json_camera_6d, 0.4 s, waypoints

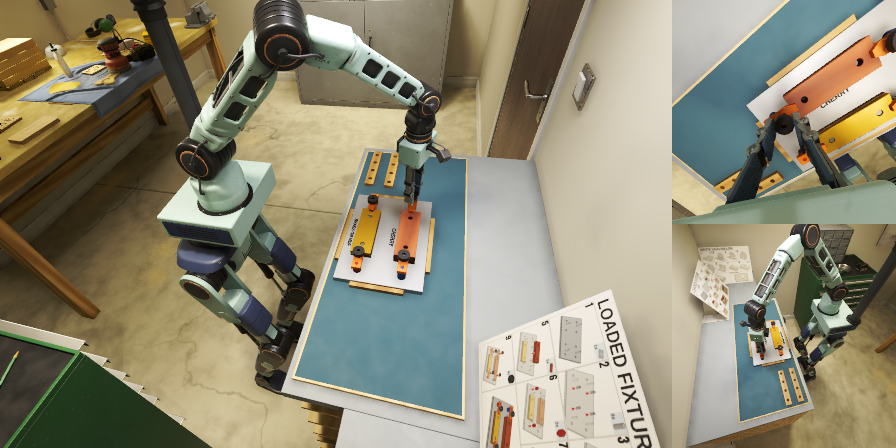R 217 -89 1006, 8 68 72, -58 62 -53, 30. Base. Camera 786, -8 -69 -72
{"arm": {"position": [0.217, -0.089, 1.006], "rotation": [0.814, 0.375, -0.444, -0.576, 0.625, -0.527], "gripper": 0.030}, "base": [0.000, 0.000, 0.000]}

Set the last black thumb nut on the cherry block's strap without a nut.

{"arm": {"position": [0.220, -0.082, 1.009], "rotation": [0.813, 0.366, -0.454, -0.576, 0.619, -0.534], "gripper": 0.022}, "base": [0.000, 0.000, 0.000]}
